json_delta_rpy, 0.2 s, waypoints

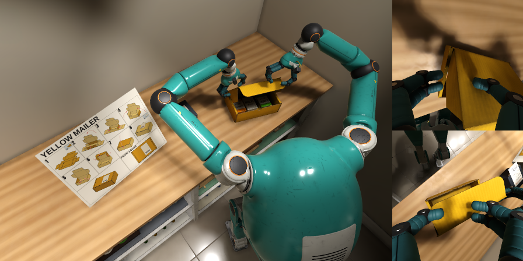R 445 -75 212, -10 38 -92, 23 91 34, 45, tips 0 -31 129, 12 30 130, -12 30 130. L 513 83 135, 11 -30 -95, 26 -91 31, 49, tips 0 34 130, 12 -32 131, -12 -32 132. Base. Camera -183 418 976, 52 -11 -85, -22 -98 0

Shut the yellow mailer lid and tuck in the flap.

{"right": {"position": {"x": -34.4, "y": 38.8, "z": -12.2}, "rotation": {"roll": -6.0, "pitch": 5.7, "yaw": 10.7}, "grip": 0.36, "thumb": {"thumb_x": 0.0, "thumb_y": -0.2, "thumb_z": 0.0}, "index": {"index_x": 0.0, "index_y": 0.3, "index_z": 0.1}, "middle": {"middle_x": 0.0, "middle_y": 0.3, "middle_z": 0.1}}, "left": {"position": {"x": -0.3, "y": 1.3, "z": -0.8}, "rotation": {"roll": 0.6, "pitch": -0.4, "yaw": -0.5}, "grip": 0.38, "thumb": {"thumb_x": 0.0, "thumb_y": -1.2, "thumb_z": -0.7}, "index": {"index_x": 0.0, "index_y": -0.2, "index_z": 0.0}, "middle": {"middle_x": 0.0, "middle_y": 0.4, "middle_z": 0.1}}, "base": {"forward": -0.1, "left": 0.1, "turn_left": 0.0}}
